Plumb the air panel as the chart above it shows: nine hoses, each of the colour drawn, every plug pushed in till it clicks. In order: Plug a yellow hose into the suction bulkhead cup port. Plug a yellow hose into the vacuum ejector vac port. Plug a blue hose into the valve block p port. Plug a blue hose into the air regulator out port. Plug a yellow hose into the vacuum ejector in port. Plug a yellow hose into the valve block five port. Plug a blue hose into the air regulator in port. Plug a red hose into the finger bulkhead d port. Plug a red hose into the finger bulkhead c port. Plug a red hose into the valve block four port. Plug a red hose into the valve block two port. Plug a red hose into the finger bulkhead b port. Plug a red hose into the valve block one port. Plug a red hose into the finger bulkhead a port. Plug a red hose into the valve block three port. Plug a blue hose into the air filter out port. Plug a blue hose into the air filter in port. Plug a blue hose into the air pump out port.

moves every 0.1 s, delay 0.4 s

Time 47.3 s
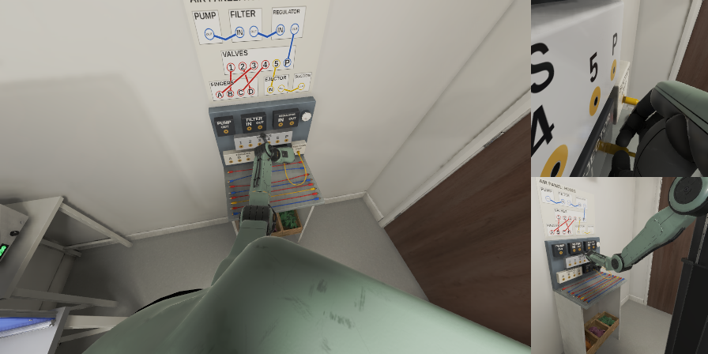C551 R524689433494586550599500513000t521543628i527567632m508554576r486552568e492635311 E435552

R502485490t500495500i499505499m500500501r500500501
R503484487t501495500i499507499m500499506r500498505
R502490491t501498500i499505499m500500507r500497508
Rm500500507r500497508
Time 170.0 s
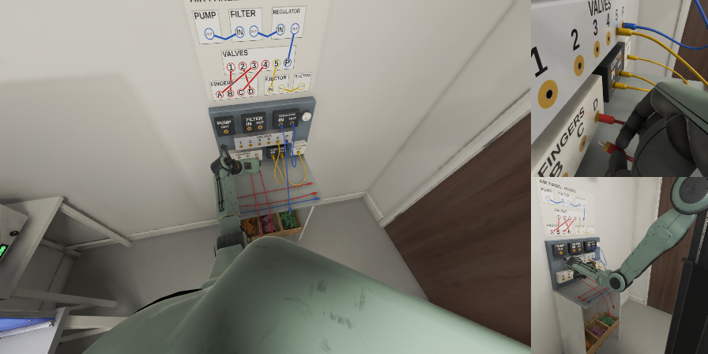C551 R479689417492584554599500514000t524542629i525566631m508555576r487552567e473648294 E435552

R498500510
R498499508t500508496i502491495
R498499505
R499497503
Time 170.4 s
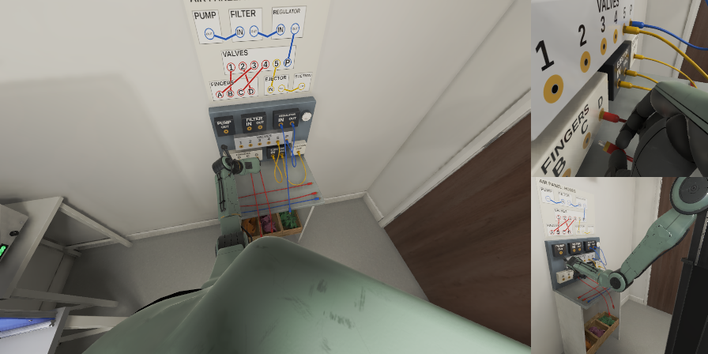C551 R478690419489584553598500521000t524542629i525566632m508555576r487552567e474647295 E435552

R499495502
R499494501t501510496i502490494r500499500
R499493501t501511495i502488493
R499495501t501513494i502486492
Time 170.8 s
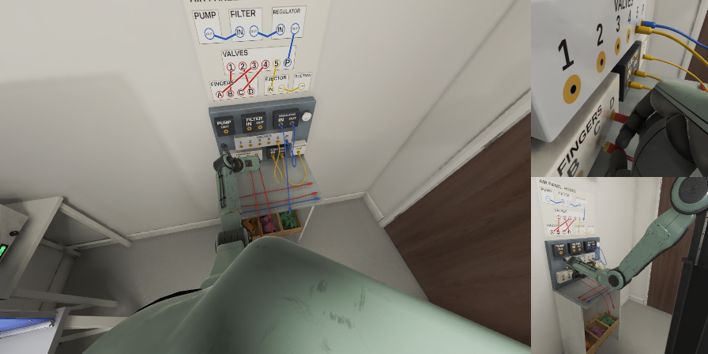C551 R478690422488584553598500522000t523543629i525566632m508555576r487552567e473646297 E435552

Rt502514492i503485490
Rt502515492i502483489
Rt502516491i501482488
Rt503512494i503486491m500500499
